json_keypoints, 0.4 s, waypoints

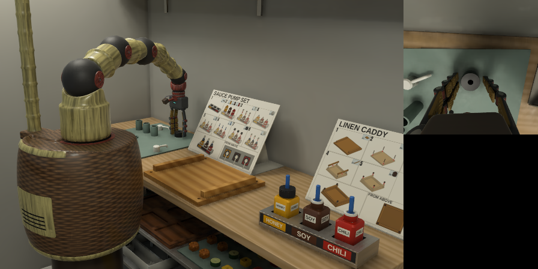R 828 242 33, 0 -1 -100, -22 -98 1, 64. Base. Camera -937 -1148 664, 78 56 -28, 58 -82 0
{"arm": {"points": [828.3, 243.1, 153.3, 836.9, 283.4, 33.0, 818.7, 201.3, 33.6]}, "base": [0.0, 0.0, 0.000]}

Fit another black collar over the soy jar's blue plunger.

{"arm": {"points": [827.9, 243.4, 152.4, 834.5, 272.6, 32.4, 821.5, 213.8, 32.5]}, "base": [0.0, 0.1, 0.000]}
